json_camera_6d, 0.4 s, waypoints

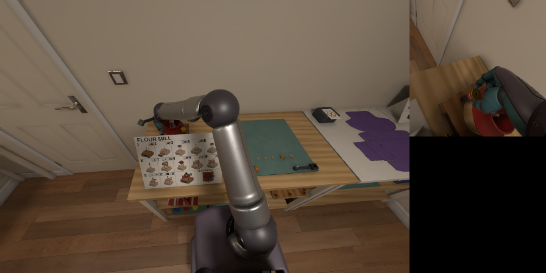R -267 -41 822, 0 66 76, -57 -62 54, 10, tips 9 30 125, 21 65 126, 6 45 69, -10 42 62, -22 41 56. Base. Camera 758, 0 -65 -76
{"arm": {"position": [-0.267, -0.041, 0.822], "rotation": [-0.819, 0.432, -0.378, -0.574, -0.619, 0.535], "gripper": 0.010, "thumb": [0.009, 0.030, 0.125], "index": [0.021, 0.065, 0.126], "middle": [0.006, 0.045, 0.069], "ring": [-0.010, 0.042, 0.062], "little": [-0.022, 0.041, 0.056]}, "base": [0.000, 0.000, 0.000]}

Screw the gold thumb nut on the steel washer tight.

{"arm": {"position": [-0.267, -0.041, 0.822], "rotation": [-0.819, 0.432, -0.377, -0.574, -0.619, 0.536], "gripper": 0.010, "thumb": [0.016, 0.027, 0.125], "index": [0.015, 0.068, 0.126], "middle": [0.006, 0.045, 0.068], "ring": [-0.010, 0.042, 0.061], "little": [-0.021, 0.041, 0.055]}, "base": [0.000, 0.000, 0.000]}
